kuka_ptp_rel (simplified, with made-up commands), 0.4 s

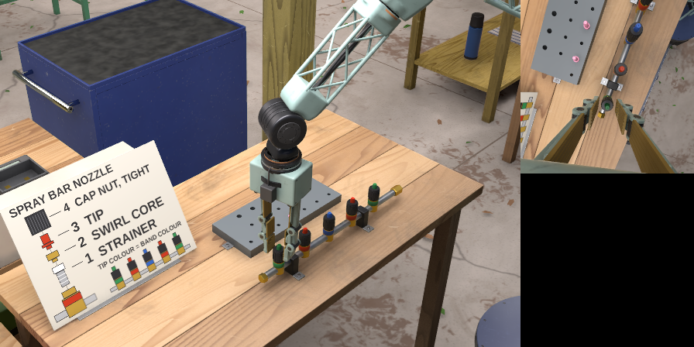R joints -20 58 81 0 42 142, 894 321 110, 0 0 -100, -85 52 0, 42. Torso joints 249. Base. Camera 890 1667 1248, 3 -82 -57, -100 -4 0

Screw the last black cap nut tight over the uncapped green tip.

PTP_REL {A1 0.00, A2 -2.68, A3 -0.31, A4 0.01, A5 3.01, A6 -0.01}
